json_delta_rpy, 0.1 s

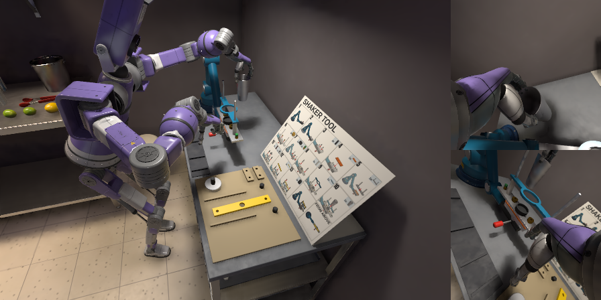R 420 -45 186, 0 0 -100, 71 70 0, 95, tips 15 -9 124, 23 98 127, 6 103 125, -10 41 66. L 577 249 324, 1 0 -100, -80 -60 -1, 64, tips 15 -7 125, 24 -86 125, 6 -86 125, -10 -42 56. Base. Camera 490 -841 796, 0 76 -65, 100 0 -1

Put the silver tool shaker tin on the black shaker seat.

{"right": {"grip": 1.00}, "left": {"position": {"x": -10.6, "y": -18.1, "z": 8.7}, "rotation": {"roll": 0.1, "pitch": 0.1, "yaw": -3.5}, "grip": 0.51}}
